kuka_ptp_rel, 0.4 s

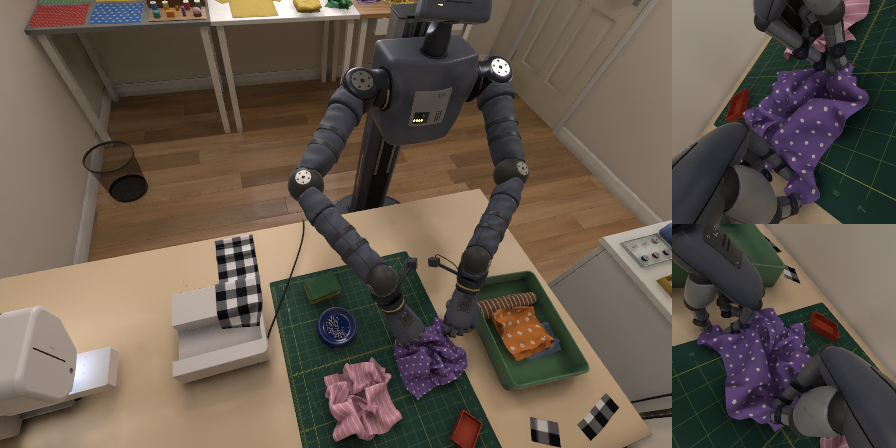R joints 67 43 -73 68 82 -48 -6, 673 -253 804, -3 6 -100, 88 47 0, 0, tips 14 40 126, 17 51 126, 6 45 63, -10 43 56, -22 42 51. L joints 68 -6 -81 43 47 -43 25, 682 -117 767, 9 1 -100, -84 54 -7, 7, tips 14 -30 125, 16 -60 126, 6 -44 74, -10 -40 66, -21 -39 60. Torso joints 629. Base. Camera 874 -573 1677, -54 23 -81, 28 96 8

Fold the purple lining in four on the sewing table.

R: PTP_REL {A1 0.01, A2 0.09, A3 -0.02, A4 0.20, A5 -0.09, A6 0.00, A7 0.15}
L: PTP_REL {A1 -0.06, A2 -0.03, A3 -0.05, A4 0.09, A5 -0.18, A6 0.02, A7 0.21}
L: GRIP(0.5)
L: SET_thumb({thumb_x -0.5, thumb_y -7.3, thumb_z 0.4})
L: SET_index({index_x 0.8, index_y 6.7, index_z -0.2})
